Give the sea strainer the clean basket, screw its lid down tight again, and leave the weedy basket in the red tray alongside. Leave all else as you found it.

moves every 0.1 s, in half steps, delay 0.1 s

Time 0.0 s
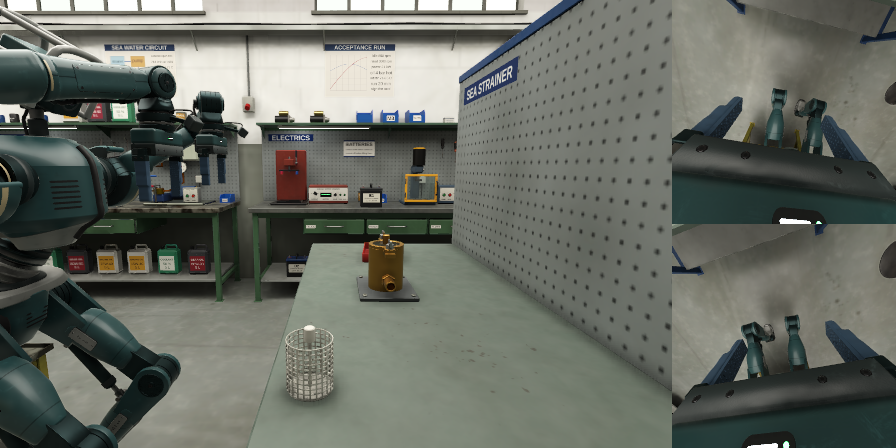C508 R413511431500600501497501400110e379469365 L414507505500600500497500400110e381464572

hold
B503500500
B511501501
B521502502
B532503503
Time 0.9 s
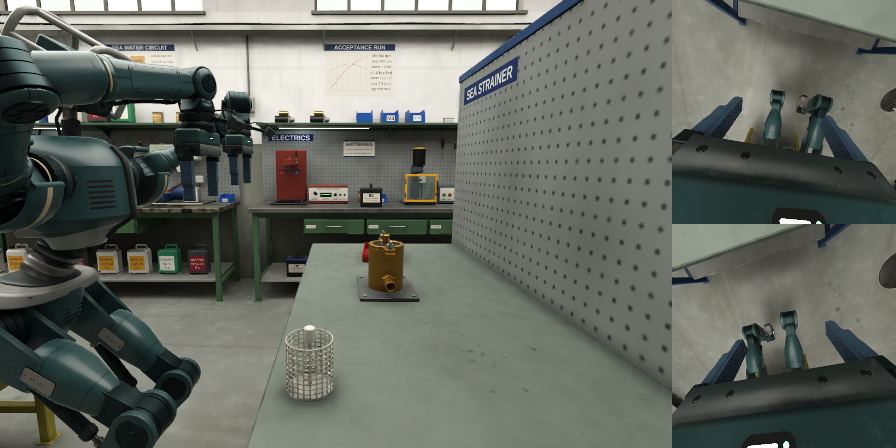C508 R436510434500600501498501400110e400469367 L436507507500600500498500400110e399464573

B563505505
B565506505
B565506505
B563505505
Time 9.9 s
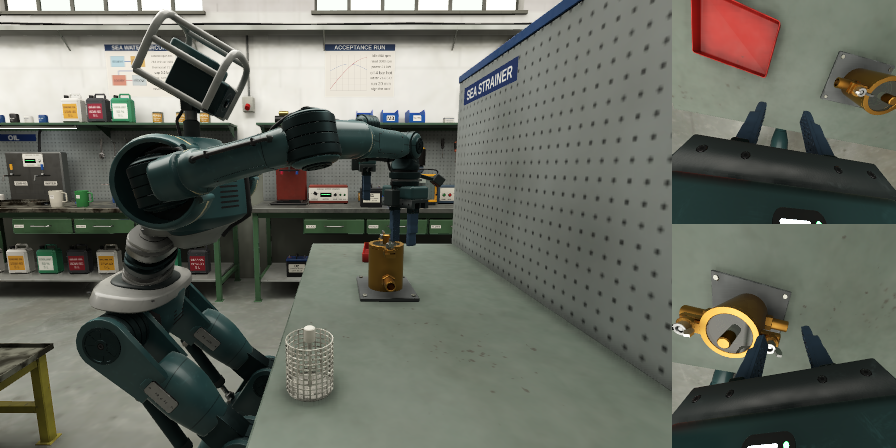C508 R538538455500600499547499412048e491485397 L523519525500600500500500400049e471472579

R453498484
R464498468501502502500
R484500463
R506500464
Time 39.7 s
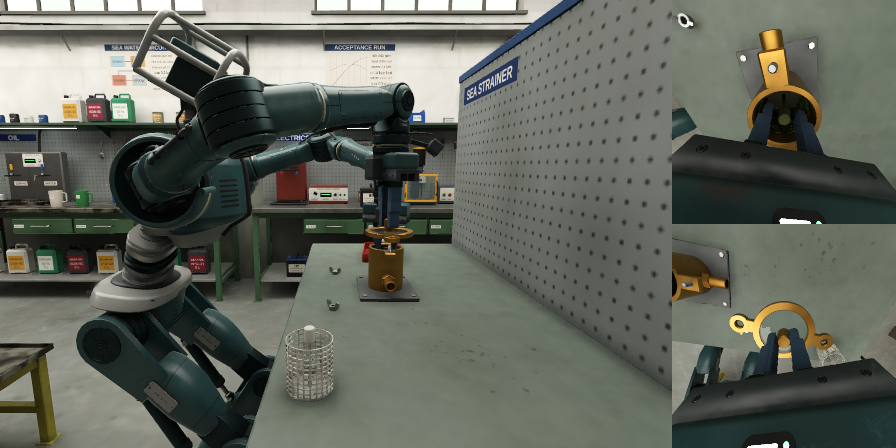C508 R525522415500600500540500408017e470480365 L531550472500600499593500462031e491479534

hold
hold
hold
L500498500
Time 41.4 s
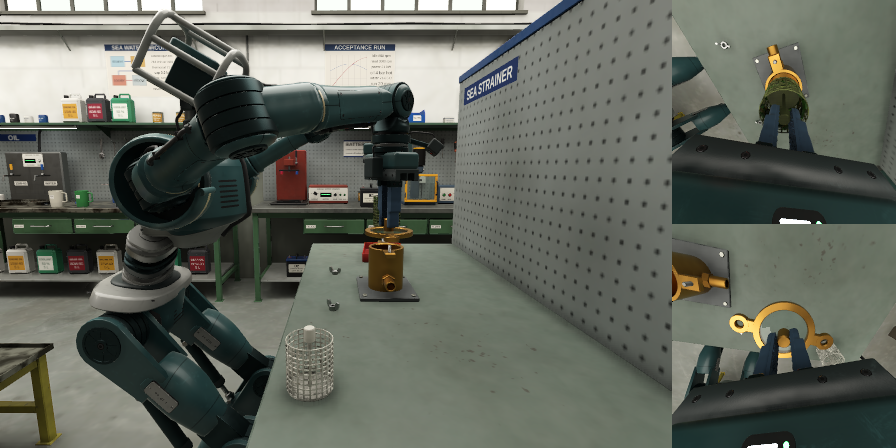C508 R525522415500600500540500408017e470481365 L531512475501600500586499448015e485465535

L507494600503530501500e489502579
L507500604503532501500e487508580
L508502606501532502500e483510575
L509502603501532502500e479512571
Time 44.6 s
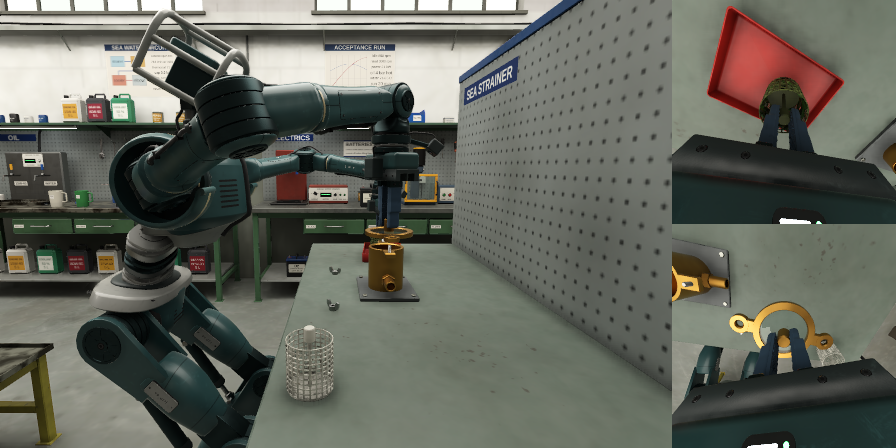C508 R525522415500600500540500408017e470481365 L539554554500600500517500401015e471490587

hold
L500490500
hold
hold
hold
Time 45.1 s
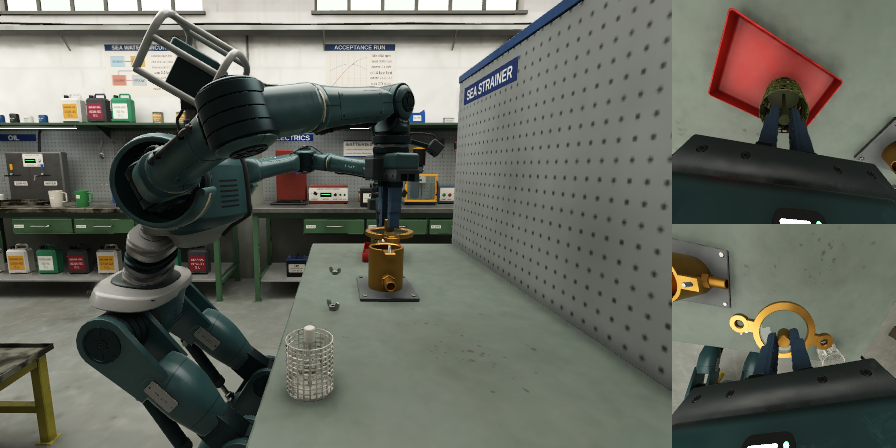C508 R525522415500600500540500408017e470481365 L539553554500600500517500401015e471489587

L500498500
L500510500500500500516
hold
hold
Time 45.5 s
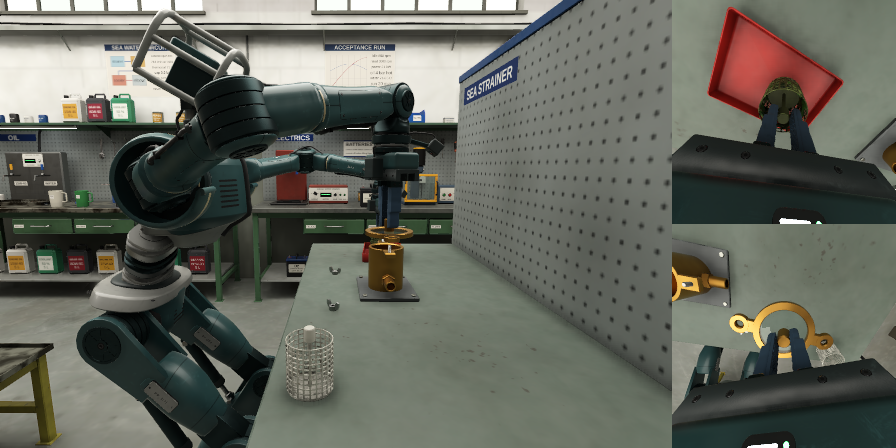C508 R525522415500600500540500408017e470480365 L539554554500600500517500401023e471490587

hold
L500496500
L500492500
L498480501
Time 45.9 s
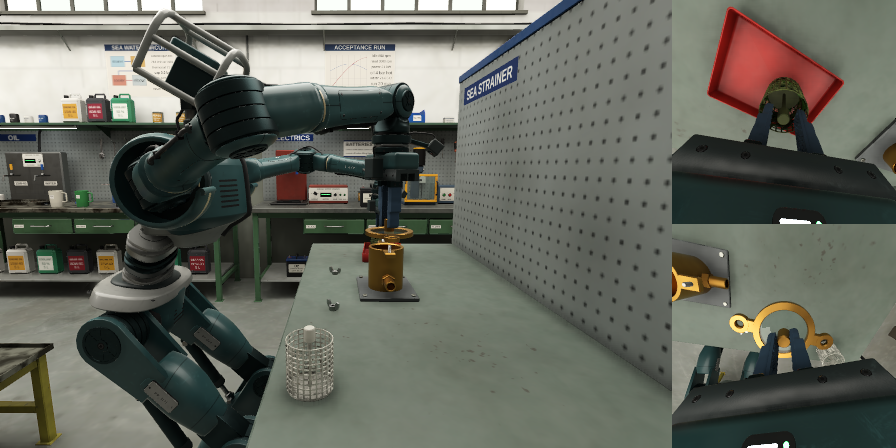C508 R525522415500600500540500408017e470480365 L539553554500600500517500401031e471490587

L499452498
L498428490
L498414470500504500500
L494420448500510500500
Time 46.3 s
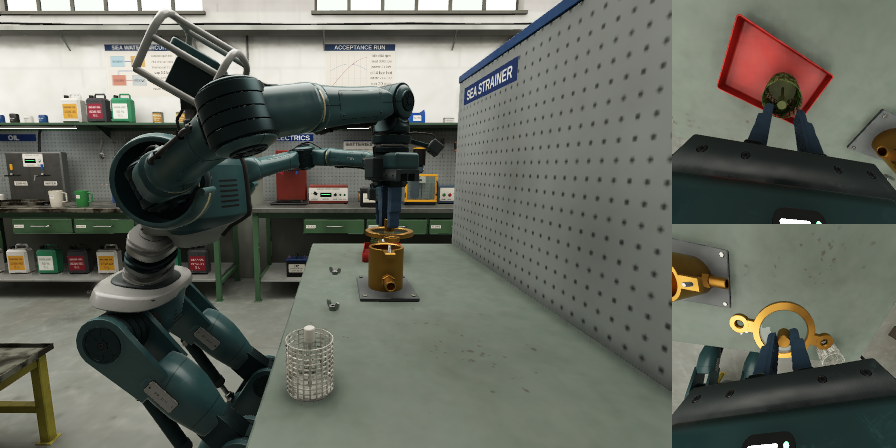C508 R525522415500600500540500408017e470480365 L538542552500600500516500401031e471486586

L492444423500512500500e519468468
L488470405500514500500e527470457
L490488397500516500500
L489498396500516500500
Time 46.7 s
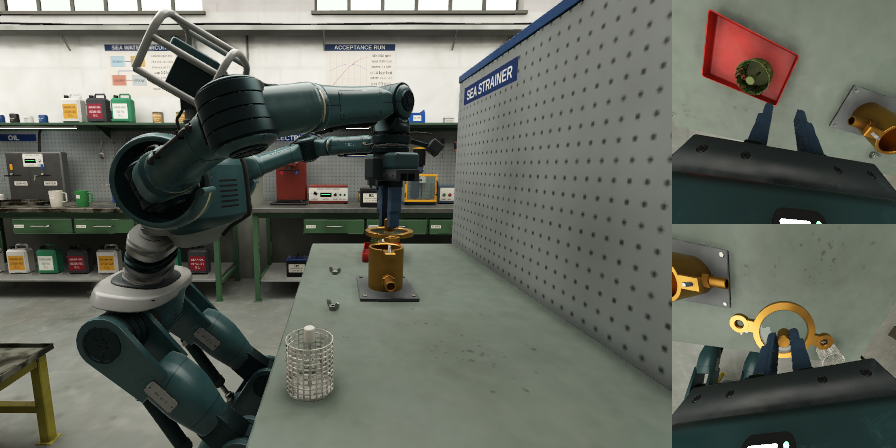C508 R525522415500600500540500408017e470480365 L536531534500600500506500400031e474479580

L488502394500516500500
L489500396500516500500
L489500396498518501500
L489500396498518501500e527492433
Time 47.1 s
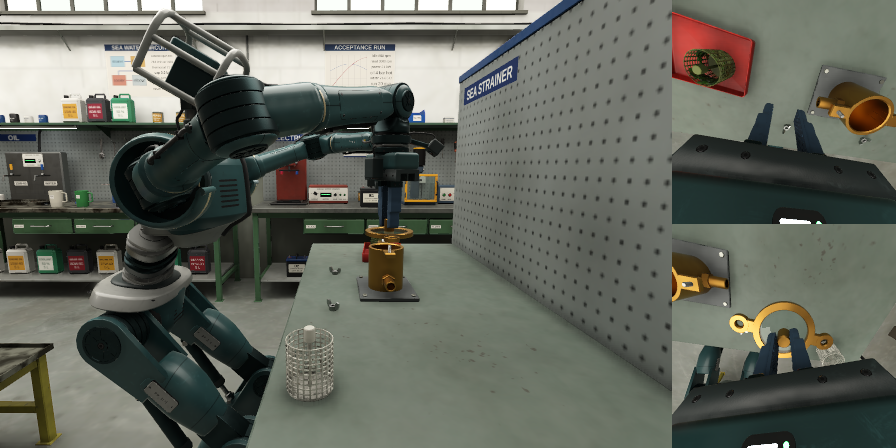C508 R525522415500600500540500408017e470480365 L534531511500600501493501400031e482478568

L489500396500516500500e525490428
L488500394499514498500e523494424
L488502394499514498500
L488500400500512500500
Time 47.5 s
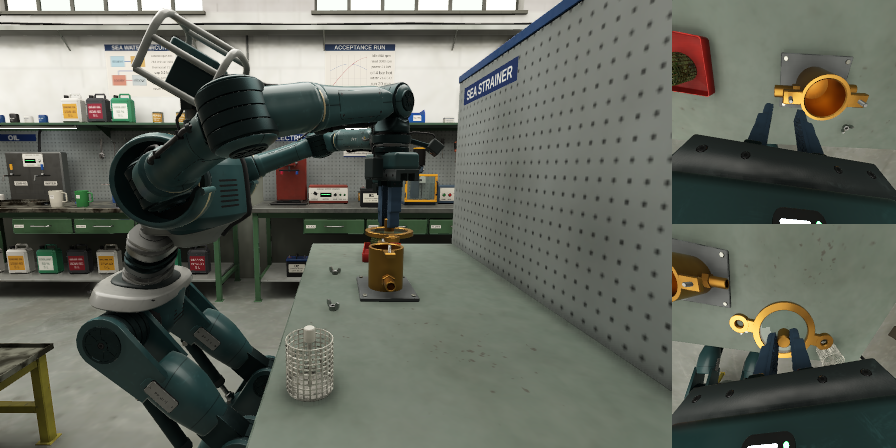C508 R525522415500600500540500408017e470480365 L531531487500600500481500402031e488476552

L489500411
L490504423498504501500
L494506446
L497506469499500498500
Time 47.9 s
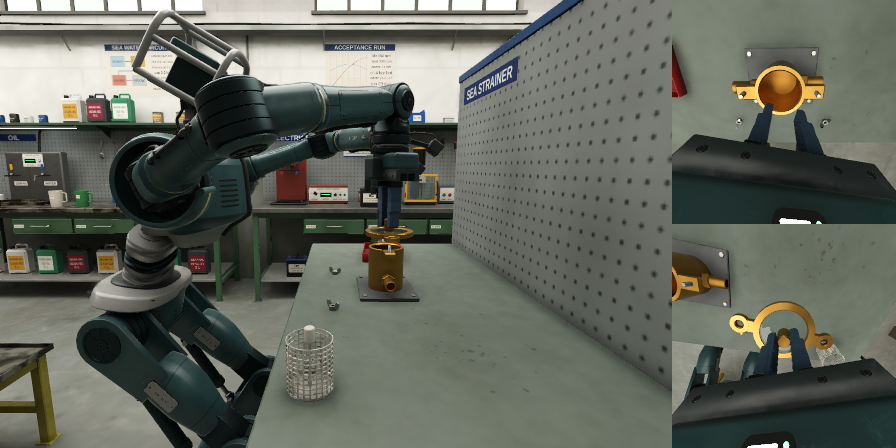C508 R525522415500600500540500408017e470480365 L528532469499600500476500403031e491477535

L499502487
hold
hold
hold
hold
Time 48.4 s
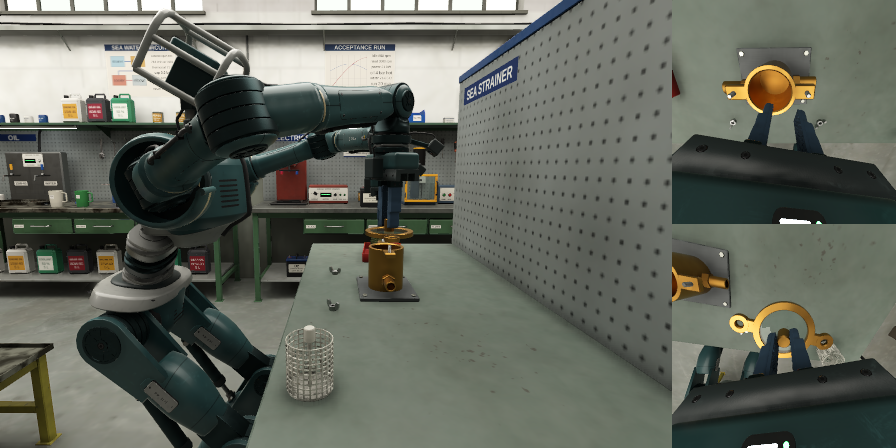C508 R525522415500600500540500408017e470480365 L528532466500600500476500403031e491478531

L500500500 B500500496
B500499488
B501498477
B501497465
B502496455
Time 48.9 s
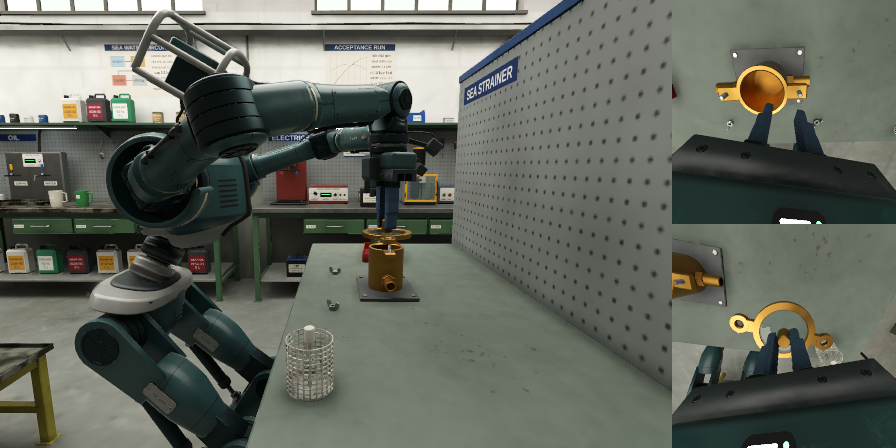C508 R523522410500600500537500407017e466480362 L528532461500600500473500404031e493478528

B502495447
B502495439
B502495433
B502494428
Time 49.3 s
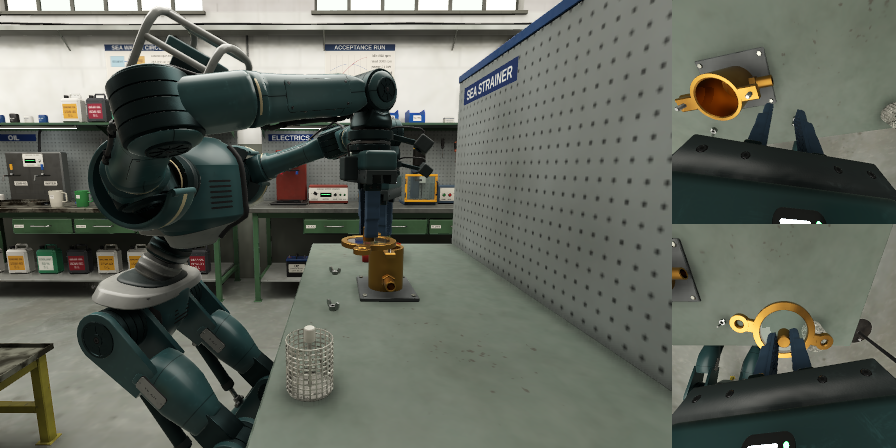C508 R512522390500600500521500402017e448480352 L525533440500600500458500409031e501478511

B502493425
B502493423
B502494424
B502494425
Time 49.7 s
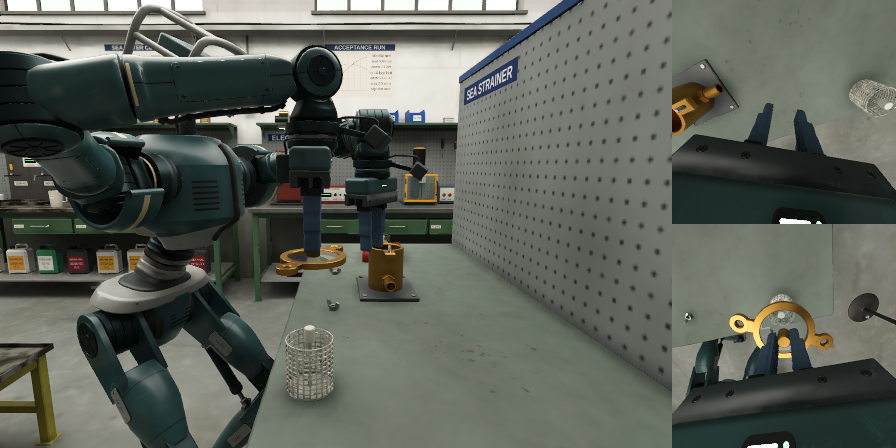C508 R490522365500600500498500400017e420480342 L514532410500600500438500421031e507478485

B502494430
B502494434
B502495440
B501496448
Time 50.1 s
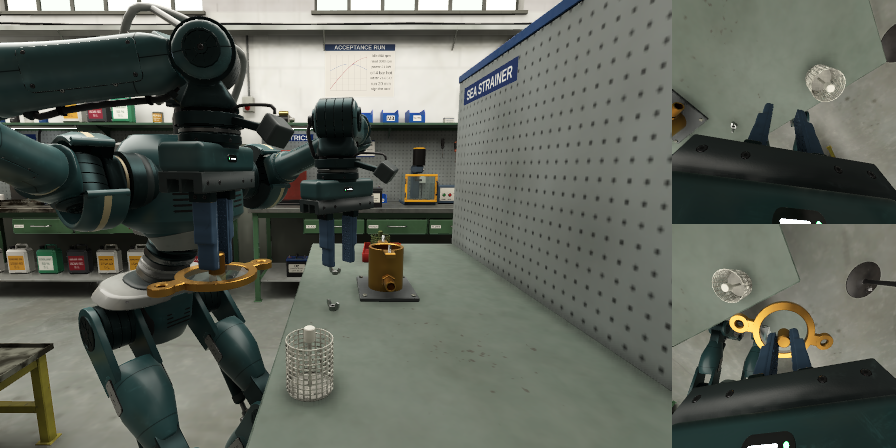C508 R464522346500600500476500403017e391480340 L498532385500600500422500437031e508478460

B501497457
B501497467
B501498478
B500499489
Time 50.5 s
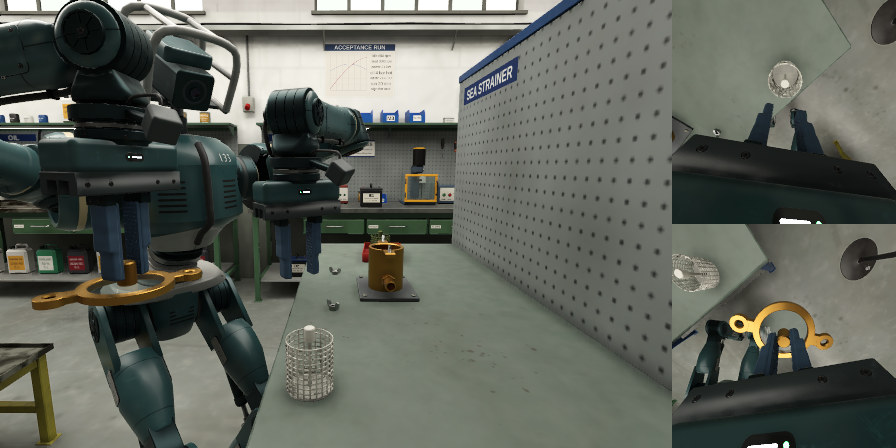C508 R447522338500600500463500407017e373480341 L485532372500600500414500448031e505478444

hold
hold
hold
hold
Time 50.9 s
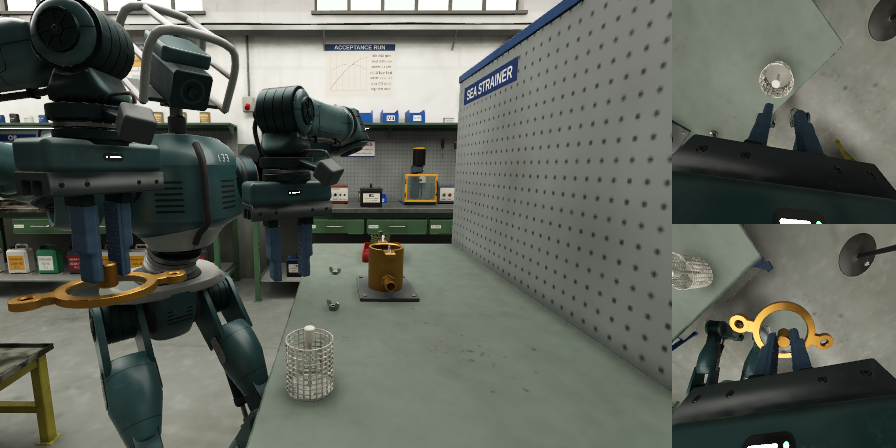C508 R444522337500600500461500408017e370480342 L484532370500600500414500450031e505478442

L500500500
L504506500
L509512500
L515522500
L521528497
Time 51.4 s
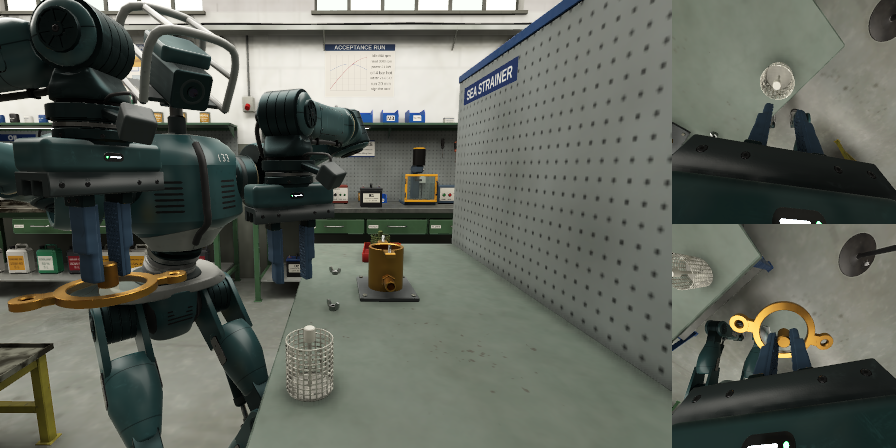C508 R444522337500600500461500408017e370480342 L485534370500600500414500450031e505479442

L521528497
L519524498
L513516499
L506508499
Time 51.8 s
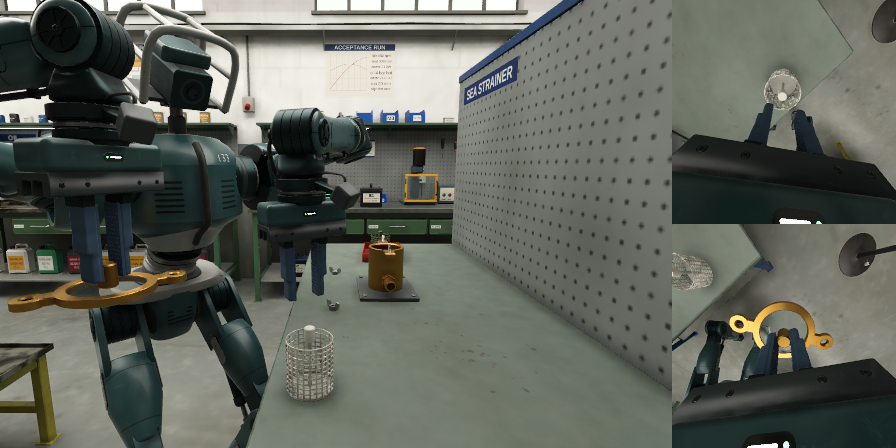C508 R444522337500600500461500408017e370480342 L489540369500600500414500450031e507482442

hold
hold
L500500500
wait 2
L500510500
